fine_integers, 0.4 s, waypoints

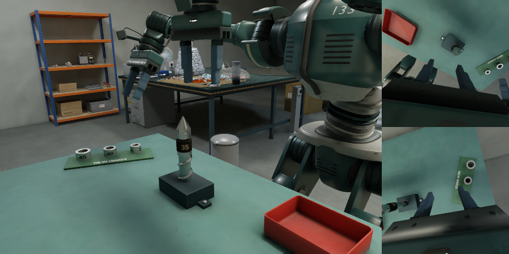R 483 -301 212, 49 5 -87, 10 -100 0, 59. L 425 -38 271, 0 0 -100, 42 -91 0, 55. Base. Camera 733 431 333, -49 -82 -28, -85 52 -3
48289,-30137,21182,-30121,-1483,-7934,5949,42450,-3754,27093,-30673,-6668,-67,5470,0,0,0

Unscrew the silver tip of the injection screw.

48307,-30109,21166,-30118,-1499,-7937,5949,44720,-6486,24359,-30714,6354,-42,5469,36,-4,-4
